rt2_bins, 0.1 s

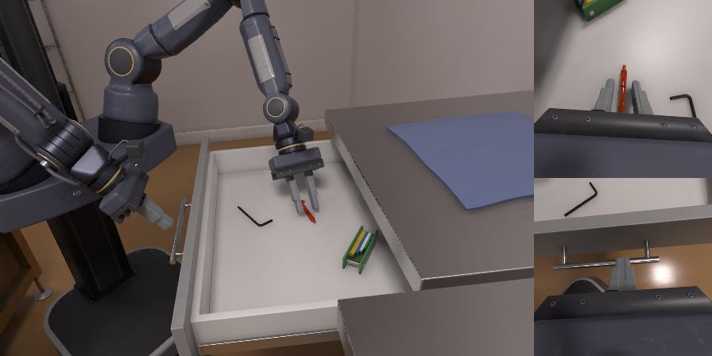R 425 -21 78, 40 41 -82, 71 -70 -1, 0. L 573 242 23, 51 -29 -81, -50 -87 0, 26. Camera 973 -307 516, -58 62 -52, 76 65 -7

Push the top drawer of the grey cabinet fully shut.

0 128 128 128 128 128 128 255 127 129 139 128 128 128 195
